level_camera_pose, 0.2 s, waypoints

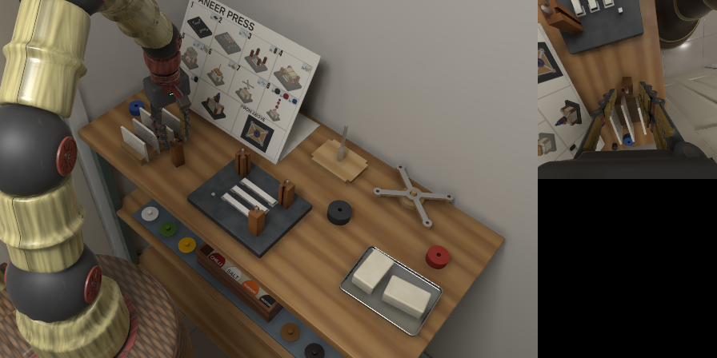R -200 972 913, 0 100 -1, -81 -1 -59, 45. Base. Camera 1081, 2 78 62, 100 -3 0
R450743478500600499419499441045 B500500500

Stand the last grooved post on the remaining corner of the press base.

R450750479500600499419499441045
